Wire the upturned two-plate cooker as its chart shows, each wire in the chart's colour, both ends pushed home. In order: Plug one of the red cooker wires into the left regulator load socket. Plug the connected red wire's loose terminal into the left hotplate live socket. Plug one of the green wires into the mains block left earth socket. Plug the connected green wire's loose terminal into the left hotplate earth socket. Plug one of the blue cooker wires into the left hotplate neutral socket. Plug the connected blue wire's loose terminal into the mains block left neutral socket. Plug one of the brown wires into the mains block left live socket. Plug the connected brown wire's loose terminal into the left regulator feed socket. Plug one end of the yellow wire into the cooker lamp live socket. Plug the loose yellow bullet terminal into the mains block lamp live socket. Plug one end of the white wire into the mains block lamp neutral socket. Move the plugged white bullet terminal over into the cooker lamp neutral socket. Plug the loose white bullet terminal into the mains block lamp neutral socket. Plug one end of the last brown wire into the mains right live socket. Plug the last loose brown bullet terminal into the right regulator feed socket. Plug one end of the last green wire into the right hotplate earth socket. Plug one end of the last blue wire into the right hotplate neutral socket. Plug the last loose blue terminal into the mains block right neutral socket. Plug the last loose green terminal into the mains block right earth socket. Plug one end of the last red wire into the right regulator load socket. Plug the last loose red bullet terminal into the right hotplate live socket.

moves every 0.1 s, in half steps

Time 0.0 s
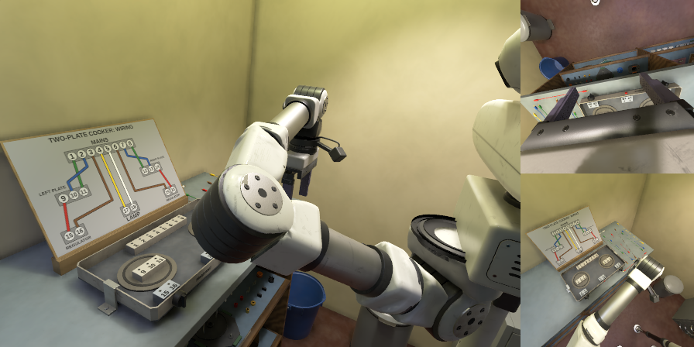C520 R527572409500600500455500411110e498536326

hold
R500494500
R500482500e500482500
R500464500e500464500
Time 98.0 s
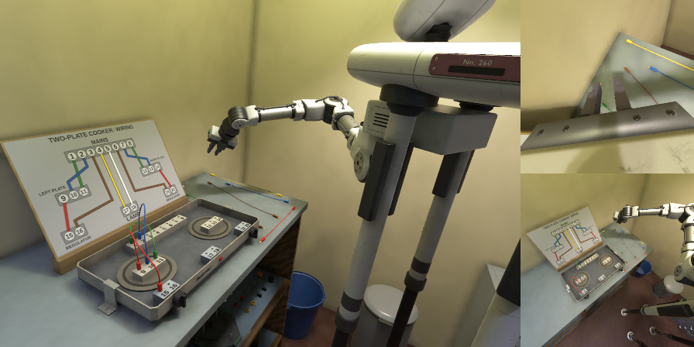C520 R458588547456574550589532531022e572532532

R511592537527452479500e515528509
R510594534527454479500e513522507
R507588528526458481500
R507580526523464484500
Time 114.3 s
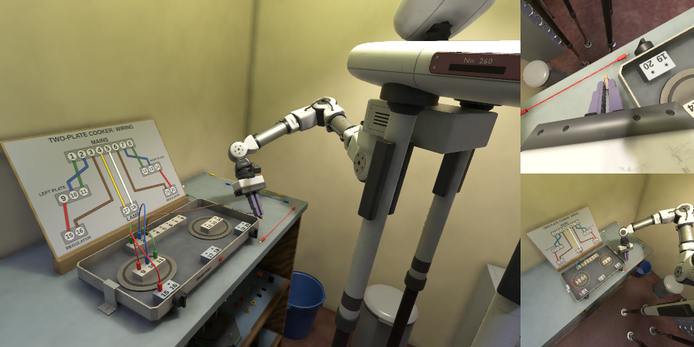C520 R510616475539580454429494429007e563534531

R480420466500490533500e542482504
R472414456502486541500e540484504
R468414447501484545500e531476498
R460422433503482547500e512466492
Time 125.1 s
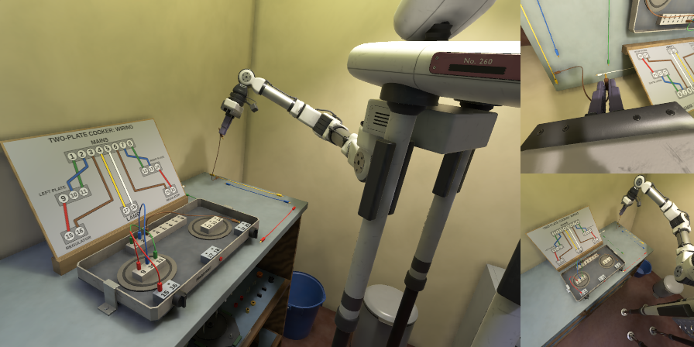C520 R469567540469593479477471407007e568548534

R555572470496502460500
R557570470496502460500e504504501
R559570469496500460500e508482502
R563570468496500458500e510464500
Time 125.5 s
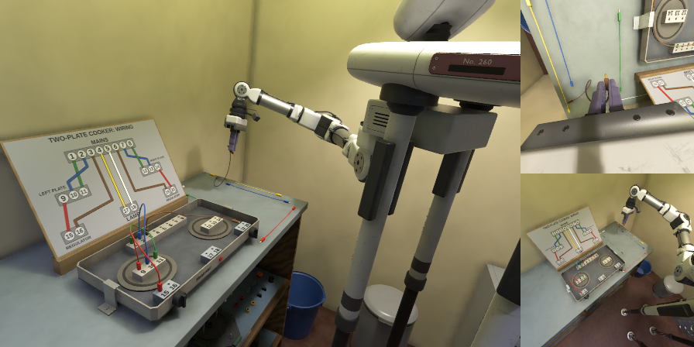C520 R481582534494597476468476408007e570549534

R566568466496500456500e509458498
R568568466496500456500e499458496
R568564466496498456500e491460494
R568564464497498455500e485460491
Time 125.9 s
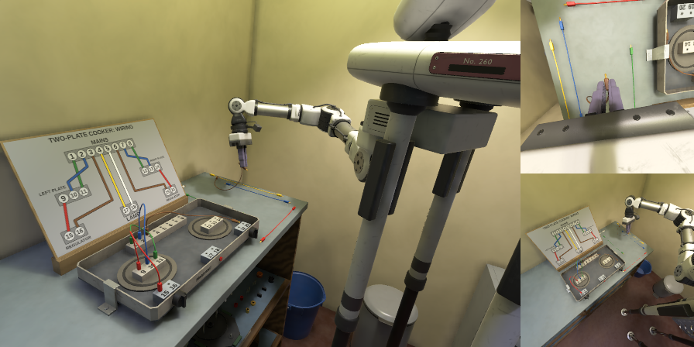C520 R494595527524594474463484409007e571541534

R568564464497498455500e478466489
R568564466496498456500e475478491
R564564466498496461500e476500495
R559562469497496465500e476504495
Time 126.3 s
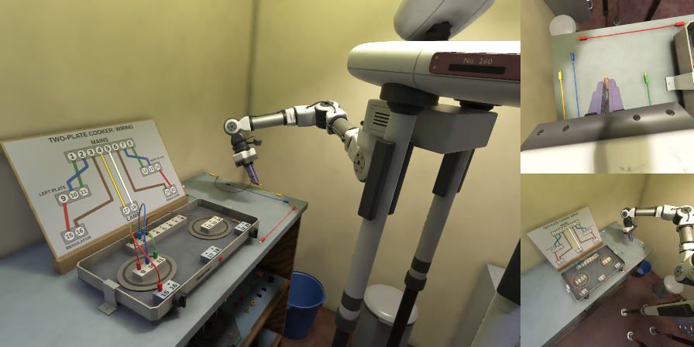C520 R506606521547584473461493408007e566537532

R555562468498498469500e476506495
R554562472497498473500e482516498
R550560473498498479500e491526502
R543554478499498485500
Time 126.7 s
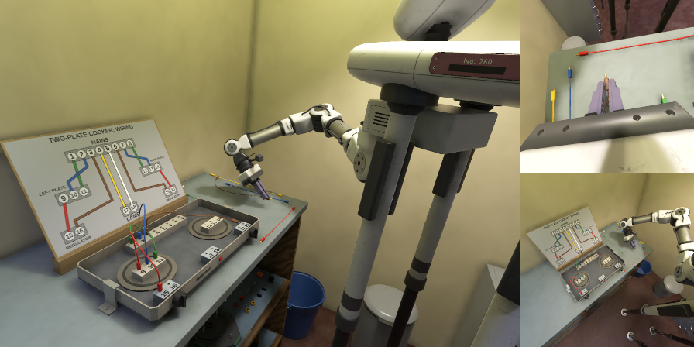C520 R518620515564572473462499408007e563540532

R536544481500498492500
R532538482
R525528487
hold
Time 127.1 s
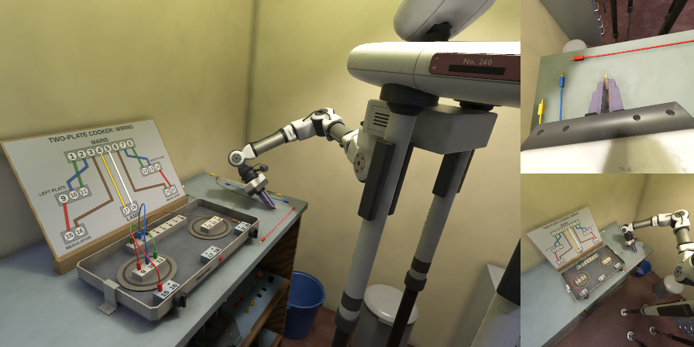C520 R524627511566570473462500407007e565544533

hold
hold
hold
hold
